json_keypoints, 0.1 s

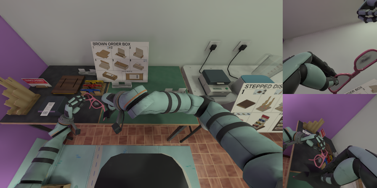R 349 137 972, 9 25 -96, 57 78 25, 0, tips 11 30 105, 18 40 105, 4 39 105. L 435 308 902, 82 -57 -7, -10 -2 -99, 0, tips 13 -34 104, 18 -44 106, 4 -45 105. Base. Head 0 45. Camera 150 0 1339, 59 0 -81, 0 -100 0
{"right": {"points": [337.7, 106.9, 1087.7, 343.0, 128.8, 969.4, 354.5, 144.4, 974.5], "thumb": [11.4, 30.1, 104.7], "index": [17.6, 40.1, 104.8], "middle": [4.0, 39.5, 104.8]}, "left": {"points": [337.0, 377.3, 910.6, 433.8, 308.1, 892.1, 435.9, 308.5, 912.0], "thumb": [13.1, -34.0, 104.4], "index": [17.9, -43.8, 105.7], "middle": [3.6, -45.1, 105.2]}, "base": [0.0, 0.0, 0.000], "head": [0.001, 0.786]}

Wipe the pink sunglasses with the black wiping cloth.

{"right": {"points": [343.1, 113.9, 1080.6, 348.5, 135.7, 962.3, 359.9, 151.3, 967.4], "thumb": [13.9, 42.3, 100.8], "index": [16.6, 32.4, 101.9], "middle": [4.2, 36.9, 103.9]}, "left": {"points": [336.7, 376.9, 906.3, 433.8, 307.9, 888.5, 435.8, 308.6, 908.9], "thumb": [17.6, -61.0, 90.4], "index": [15.8, -24.8, 95.8], "middle": [3.8, -36.1, 100.8]}, "base": [0.0, 0.1, 0.000]}
